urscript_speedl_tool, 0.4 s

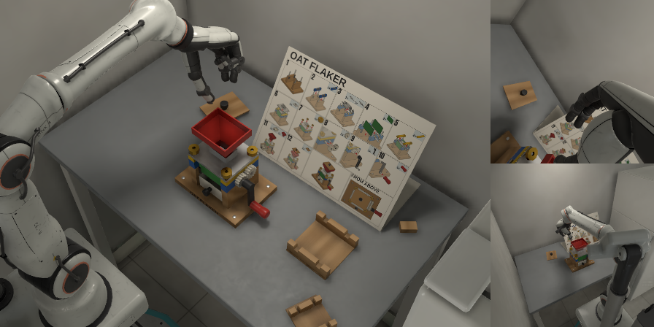R -80 981 1028, 26 95 -20, 51 4 86, 64, tips 22 22 177, 34 107 178, 9 107 178, -14 57 94, -31 55 85. Base. Camera 2101, -1 78 63, 100 2 0

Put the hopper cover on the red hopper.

speedl(in_tool([0.125, 0.184, 0.019, -0.11, 0.27, -0.54]), a=5)
rq_move(179)
set_thumb([0.000, 0.016, 0.000])
set_index([0.000, -0.018, 0.000])
set_middle([0.000, -0.017, 0.000])
set_ring([0.000, 0.000, 0.000])
set_little([0.000, 0.000, 0.000])
set_base([0.000, 0.000, 0.000])
